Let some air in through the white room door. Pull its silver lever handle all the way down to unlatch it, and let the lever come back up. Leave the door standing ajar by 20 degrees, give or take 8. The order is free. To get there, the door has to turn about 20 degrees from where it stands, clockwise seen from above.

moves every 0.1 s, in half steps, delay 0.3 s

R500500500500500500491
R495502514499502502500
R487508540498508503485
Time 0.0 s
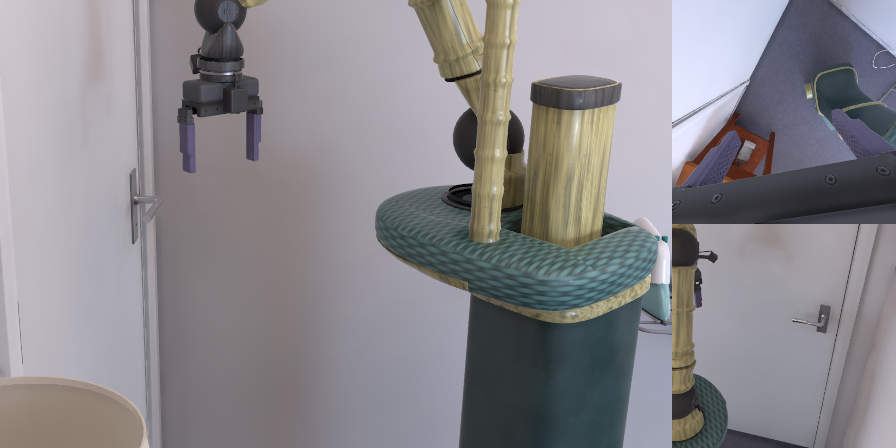C518 R459593616500600499572500569110e524497642

R477514564498514506500
R470520584497516508492
R466524591496518509500
R465526592496520512491
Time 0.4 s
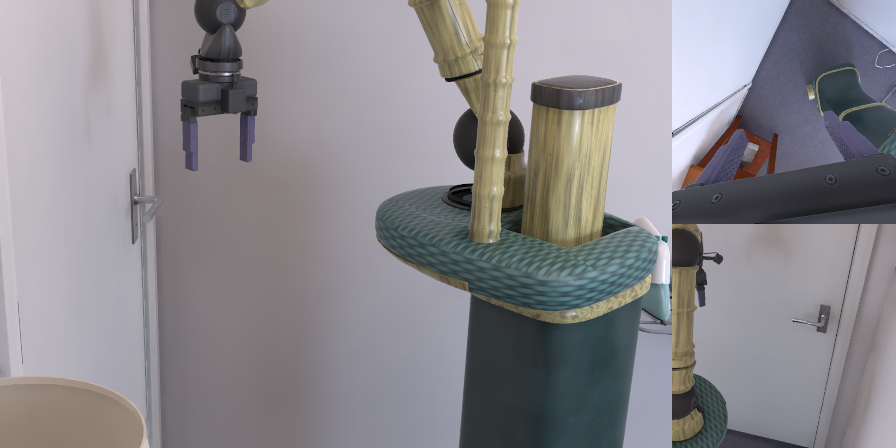C518 R457594622498600498575502566092e524497643

R465526592496520512500
R463526591495520511491
R460528592495522511500
R461532590498522510491
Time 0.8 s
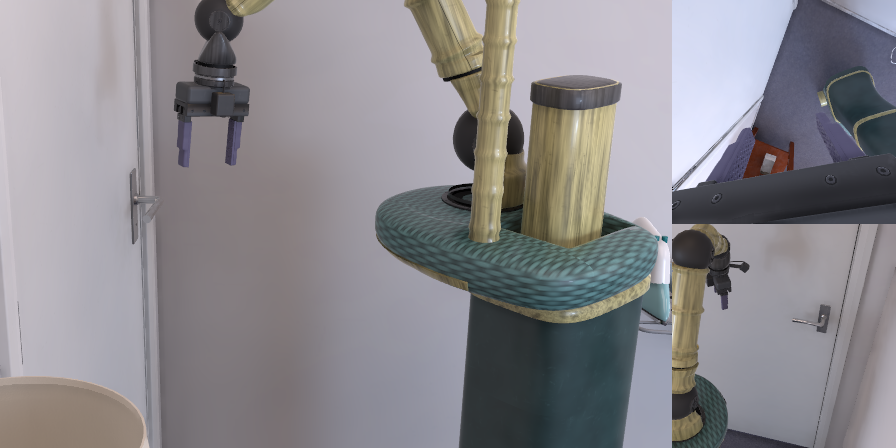C518 R450600642490599497583510555075e522498650

R461534590498522510500
R461534587496522512491
R460536589495522514500
R458538588495522514500
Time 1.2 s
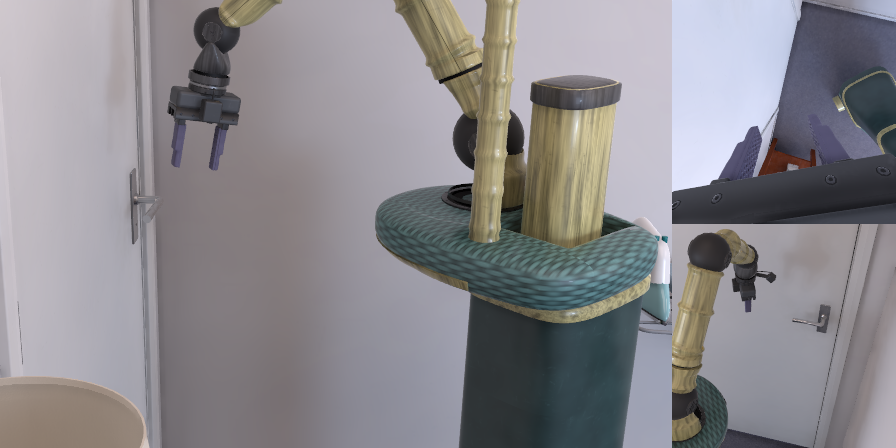C518 R441607662482598496590518541057e517502658

R458542585496524512500
R456542584496524512500
R456544581495524514500
R457546580495526514500
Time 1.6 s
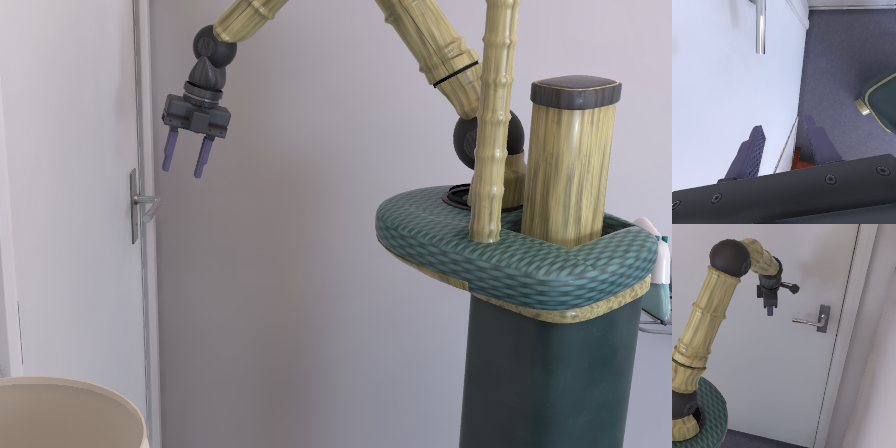C518 R433615682472596496593528524048e511508669

R461544570496522512500
R468536553498518510500
R480522532499512509500
hold
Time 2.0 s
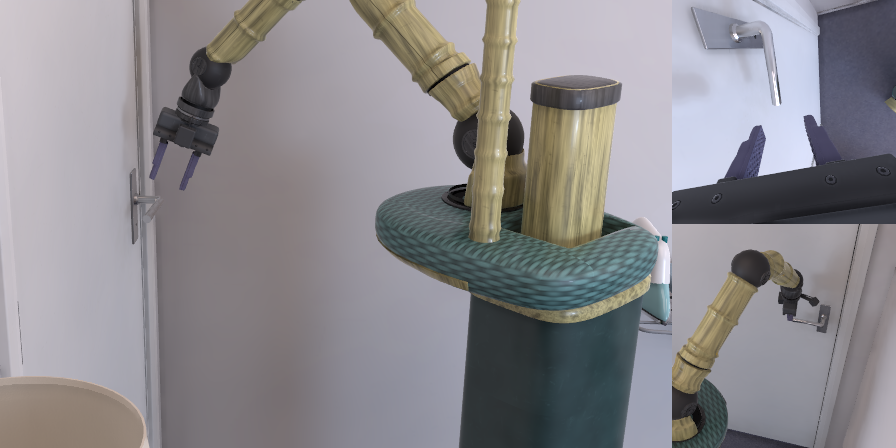C518 R423625700463593499593537505048e504518680

hold
hold
R497504500
R492522504
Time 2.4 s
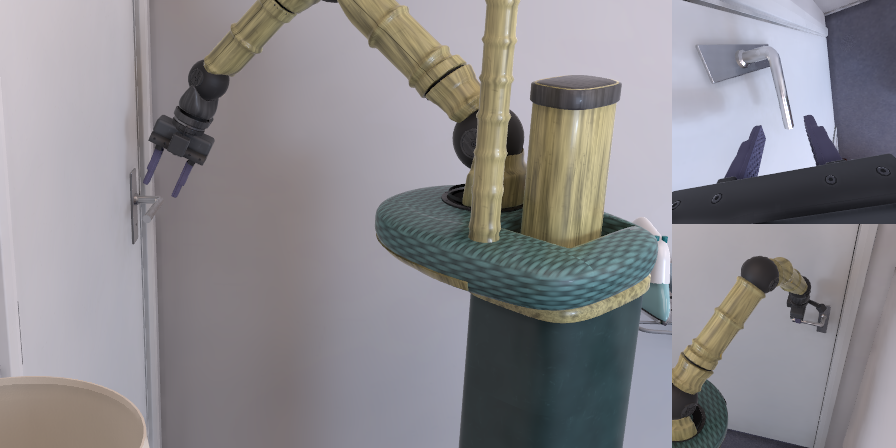C518 R420630706459591501591541498048e501524685

R484544509
R477558508
R474560506500502500500
R481546503
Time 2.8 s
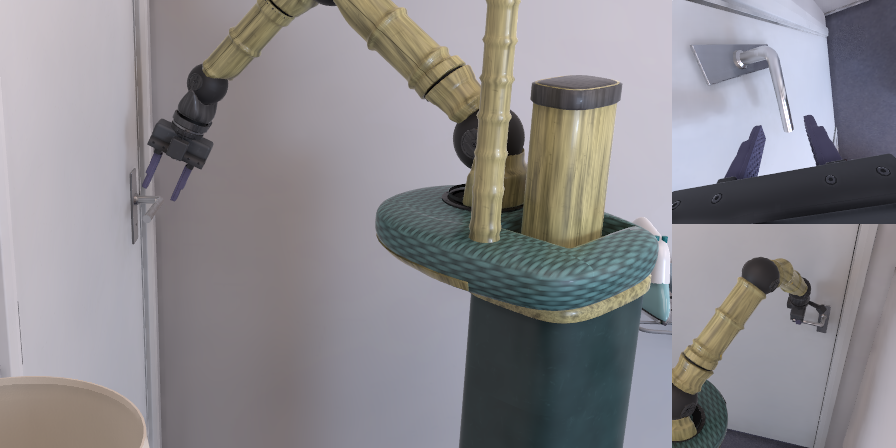C518 R419633706459591501591541498048e500526685

R487528501500500500500
R496512499
hold
hold
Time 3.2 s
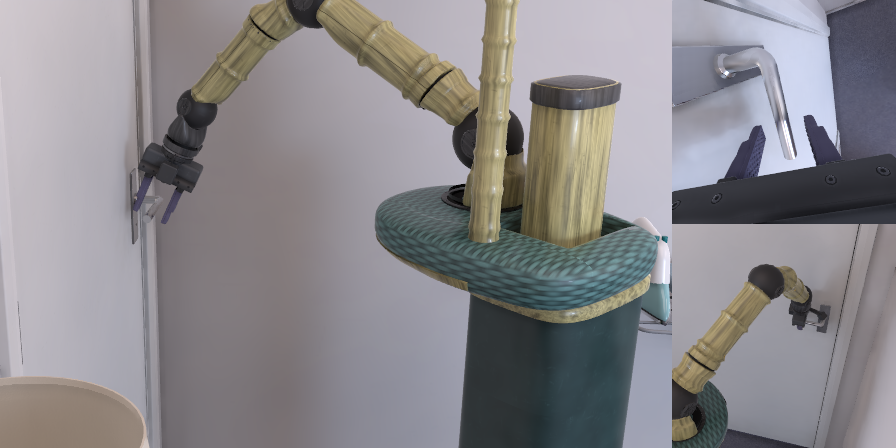C518 R414644707459591501591541498048e493536688

R500498500500500500460
R500500500500500500460
R502500501500500500465
hold
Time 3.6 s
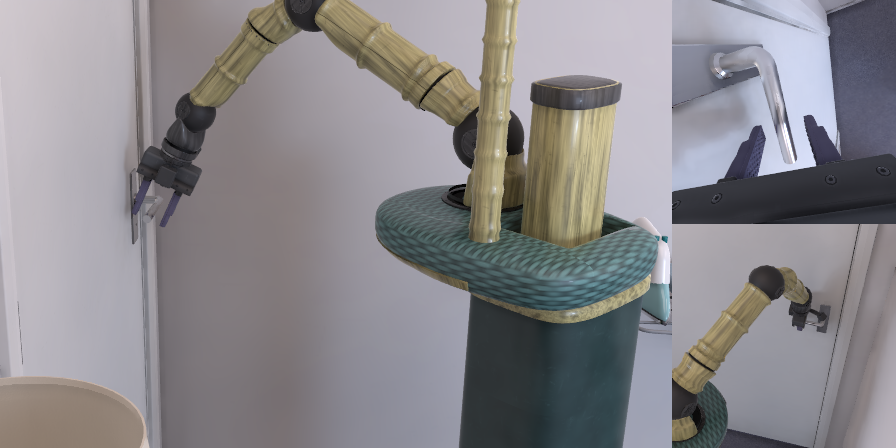C518 R414645707459591501591541498046e492537688

hold
hold
hold
hold
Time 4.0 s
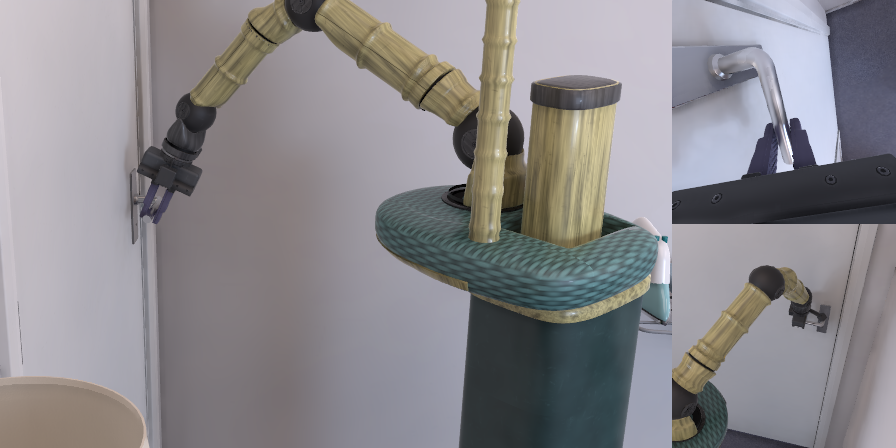C518 R414646707459591501591541497016e492537688

R500508503514498500500
R499518504527498499500
R499522509536496498500
R499524512538496497500
R500524514538496497500
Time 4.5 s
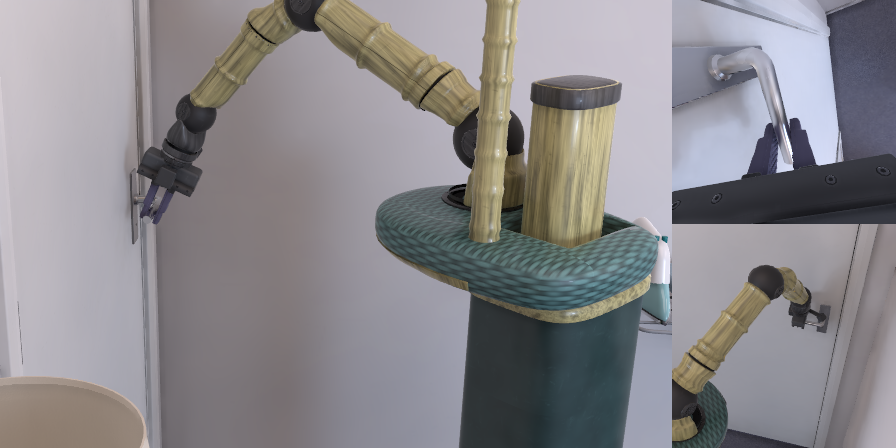C518 R414646708459591504591541497016e491537686

R500524514538496497500
R500522517538498497500
R501522520539498496500
R500522522539498496500
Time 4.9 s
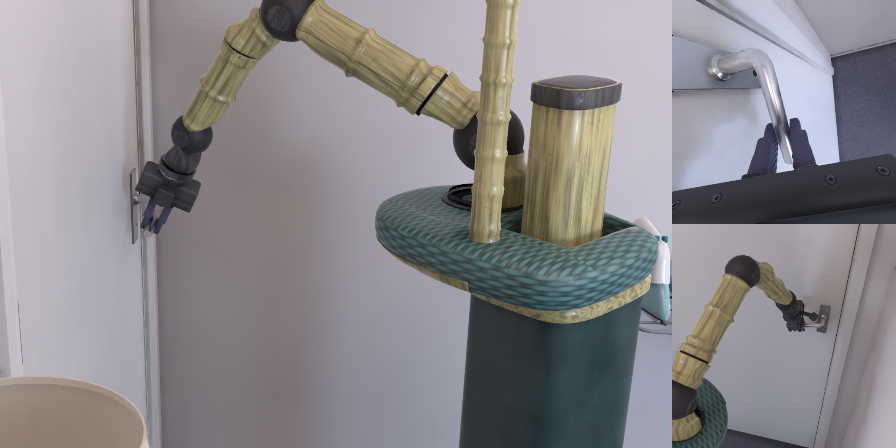C518 R414651709460587529592539508016e482540666

R501520523538498497500
R500514522533496498500
R500510517527496497500
R500510514
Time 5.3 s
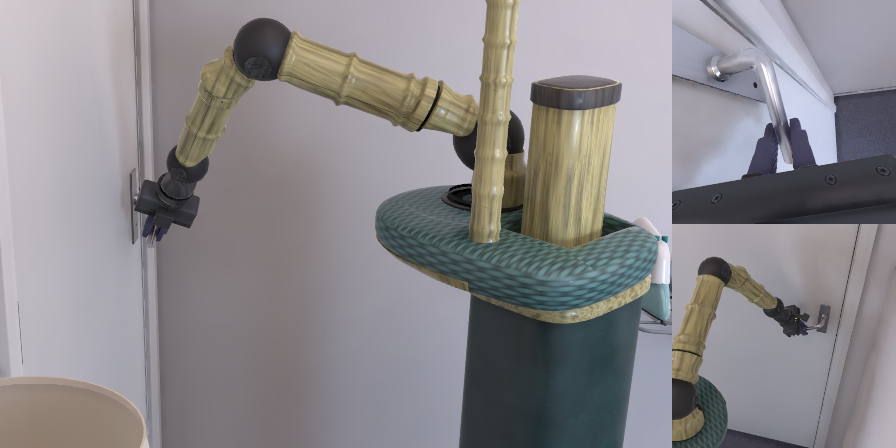C518 R414656713461575554592534519016e473554641

hold
hold
R510510510502500494500
R524508507499504494500
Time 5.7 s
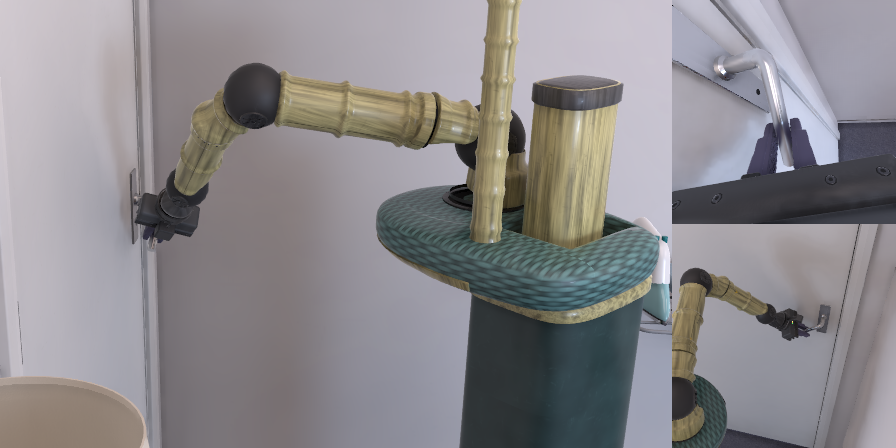C518 R414657715460564565591531526016e472567628

R543506501492506494500
R555502495483508496500
R564496486475508497500
R566490478468508500500
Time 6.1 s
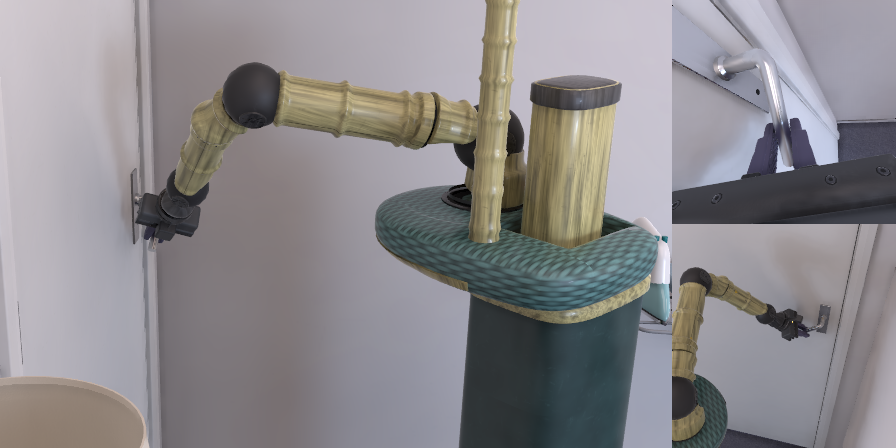C518 R415657715461564565592531525016e472566627

R572486474466508500500
R574484471463508501500
R575482469463510501500
R573482468463510504500
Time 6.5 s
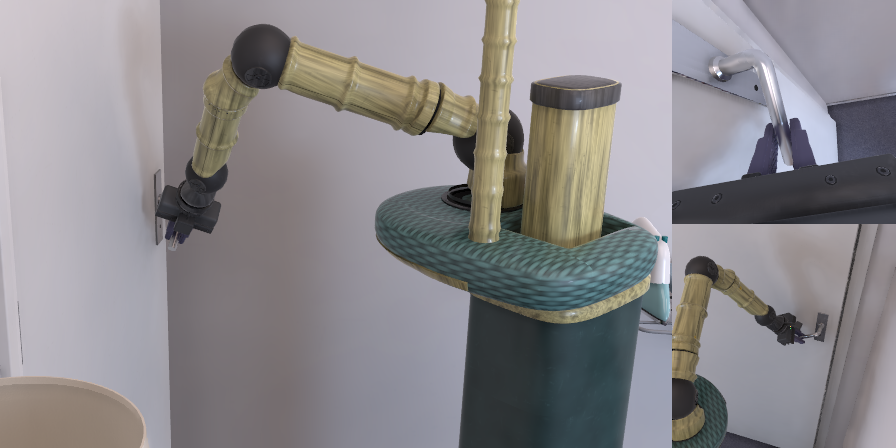C518 R427656711465575557593535512016e475550636

R572480467465508505500
R572480467468508504500e564440586
R566482468472508505500e560452571
R565484470478508504500e556462559
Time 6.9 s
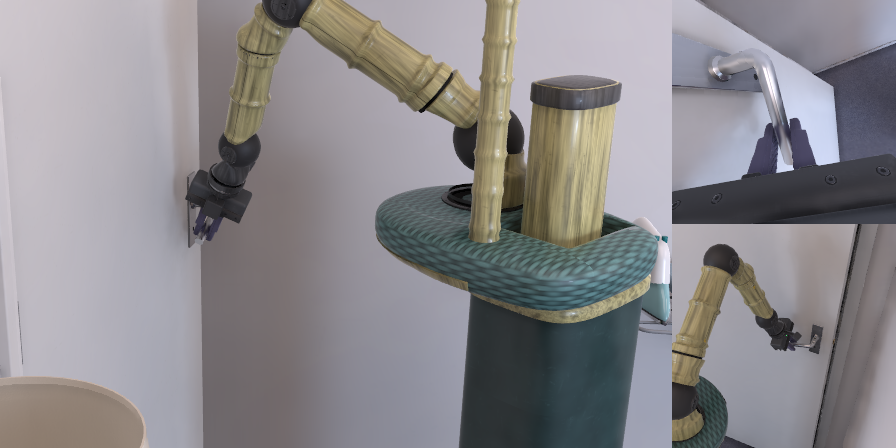C518 R442651705466586537592540492016e486529656

R558488472482506505500e547472545
R552492475486506502500e534480528
R539494479492504501500e526486523
R531496483493502500500e522490518
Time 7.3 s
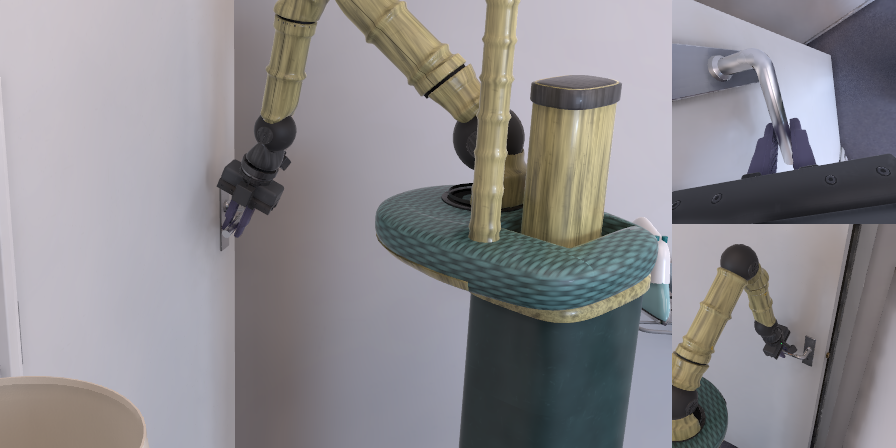C518 R456647698464591522588541475016e500519672

R521496488494500501500
R514496490494498501500
R507498493
hold
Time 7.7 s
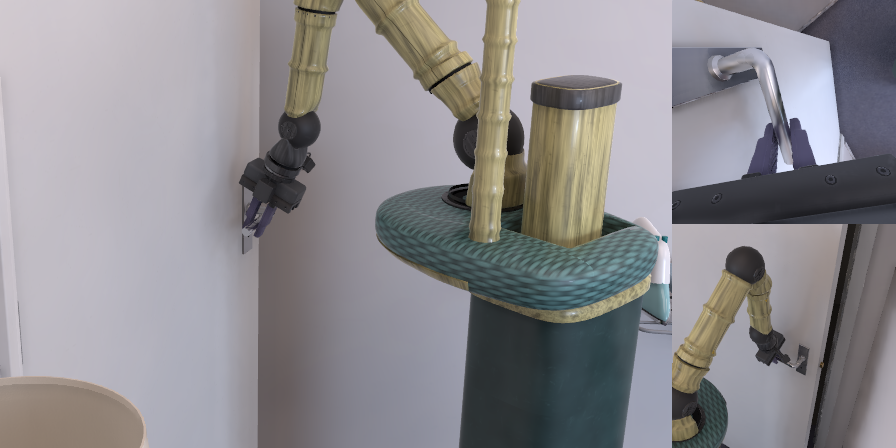C518 R465646694462591517585541467016e506515677

R500500497
hold
R500500497500496500532
hold
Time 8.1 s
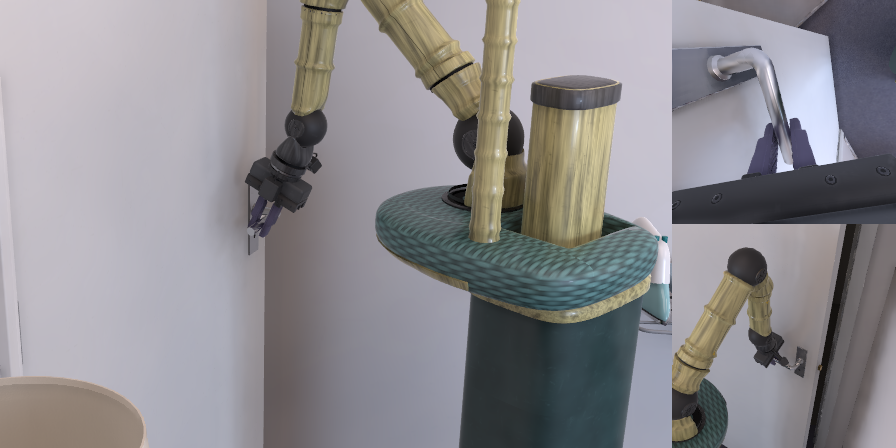C518 R467645693462591515584541465016e507514678

R501498498
R502494501
R503492500
R507482497
